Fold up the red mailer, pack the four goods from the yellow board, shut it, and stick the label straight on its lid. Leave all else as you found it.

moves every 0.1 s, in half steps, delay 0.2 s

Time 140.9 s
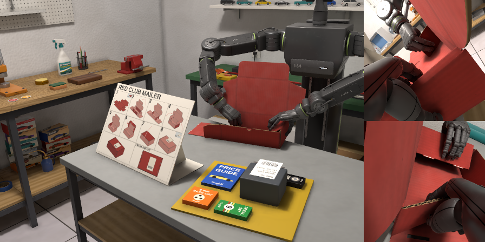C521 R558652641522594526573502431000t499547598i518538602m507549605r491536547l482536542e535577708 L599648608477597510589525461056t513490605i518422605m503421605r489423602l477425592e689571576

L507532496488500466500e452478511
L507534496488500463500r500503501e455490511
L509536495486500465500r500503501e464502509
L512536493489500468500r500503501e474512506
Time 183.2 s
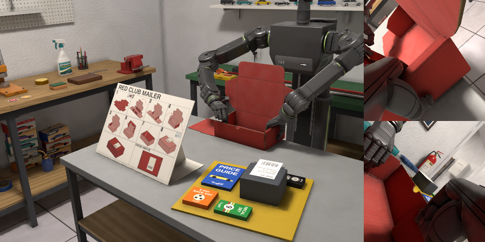C521 R544642618514585449522447418000t518537568i515539604m505537562r492534556l481532550e533597730 L594652600504600496572494431003t513463601i516447604m504447603r490448602l477448592e664563597

R500492557499468499500
R492486571500468500500
R482476570501478501500 Lt506472481l499500500
R473468562509492505500e482460546
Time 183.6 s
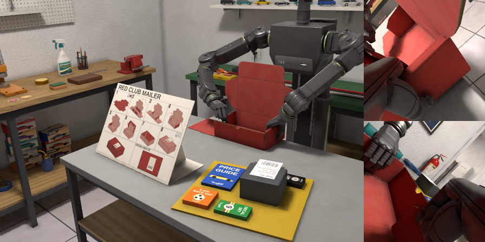C521 R544642622518585450529447420000t518537568i514541605m505537562r492534556l481532550e534599733 L594652600504600496572494431003t513463601i516447604m504447603r490448602l477448592e665563597

R470456548517504508500i500499500e475432537
R468440533526512510500e471406520
R473440503527510511500e477412487
R482460451522496509500e492450428
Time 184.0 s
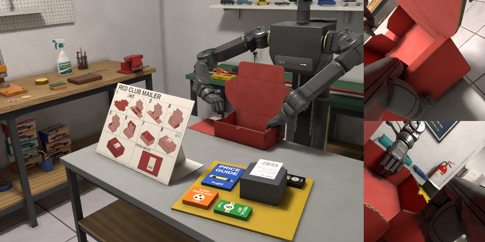C521 R540637633520587455536451421000t518537568i514541605m505537562r492534556l481532550e531594741 L594652600504600496573494431003t514463601i516447604m504447603r490448602l477448592e665563597

R494486403513480506500e513494373
R503504370507470504500e535518334
R512512365503470503500
R524520379503474503500
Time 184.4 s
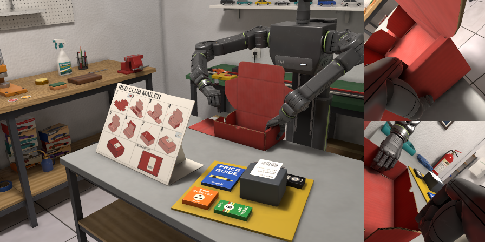C521 R536630628515593467539463415000t518537568i514540605m505537562r492534556l481532550e529584733 L594652600504600495573494431003t514463601i516447604m504447603r490448602l476448592e664563597

R541532402501482501500
R556546429
R566552455499496501500
R561544477
